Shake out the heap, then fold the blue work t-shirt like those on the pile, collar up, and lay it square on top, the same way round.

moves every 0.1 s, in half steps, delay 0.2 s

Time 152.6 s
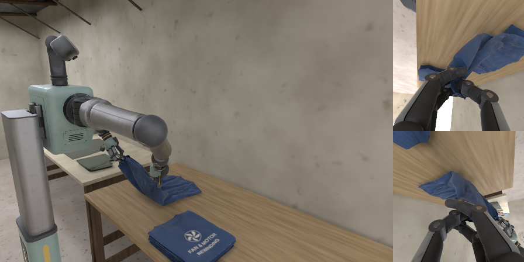C513 R455634546488572568402502481000t500511638i523486638m500521652r477486639e467542433 L384634615553583481536499593001t500502640i523507640m500483648r477493646e281544650

R473558477486490487500e513518519 L483556483512506503500
R473560474487490485500e512520521 L482560483512504503500
R473558477488490483500 L479560484511504505500
R473556477487490485500 L479558484511506505500
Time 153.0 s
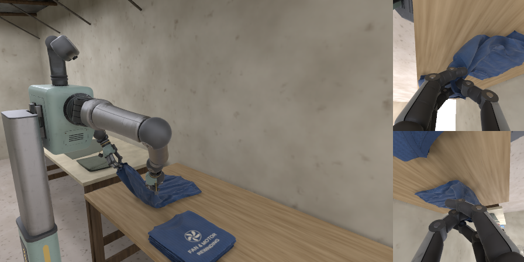C513 R449646541490579560404509473000t500512638i523486638m500521652r477486639e469545437 L381646612550586486540492591001t500502640i523507640m500483648r477493646e285549651

R472558476487488485500 L480558482514506504500
R476558476487490485500 L480556482514506504500
R474560475486488487500e509534528 L478558481512506508500e528530502
R473558477485488489500 L478556481511506510500e533526505
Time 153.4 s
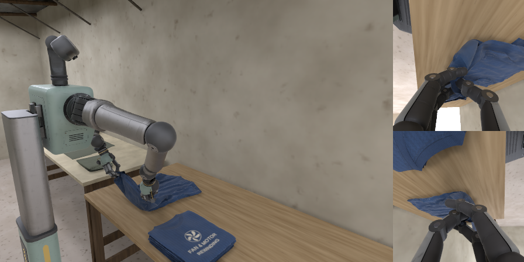C513 R444659537495585552408516464000t500512637i523486638m500521652r477486639e473550444 L377659608546589491545486588001t500502640i523507640m500483648r477493646e289555651

R473560477485486489500 L476560480511508510500e537530502
R475560477485486489500 L478558481511508510500e536532499
R475560477485486489500 L478558481510508511500e535536496
R475560477484486488500 L477558478510510511500e525544490
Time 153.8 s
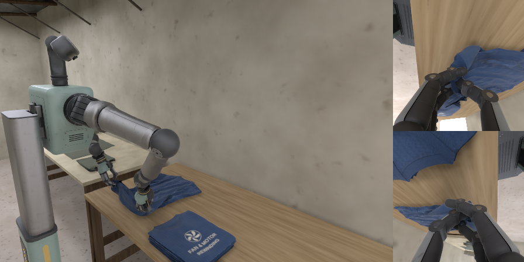C513 R439671532497591542414519453000t500511638i523486638m500521652r477486639e475558451 L372671604539592496552482584001t500502640i523507640m500483648r477493646e297562652

R475560477484486488500e496546531 L477556478510508511500e518548486
R475558477485486489500e491548524 L475554477510508511500
R478546481489488490500e494536522 L483544481509506509500
R485532489493492492500e498524523 L487532485506504505500
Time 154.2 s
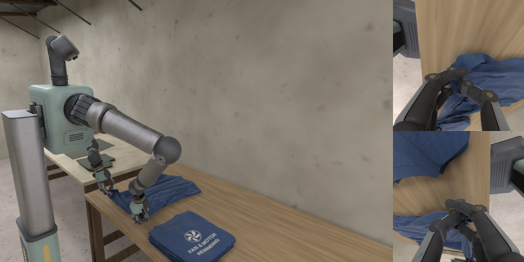C513 R434684527501595531421519442000t500512638i523486638m500521652r477486639e474568459 L368683600530595500559481579001t500502640i523507640m500483648r477494646e302571649

R493520492 L492518494503502504500
L495506497
hold
hold
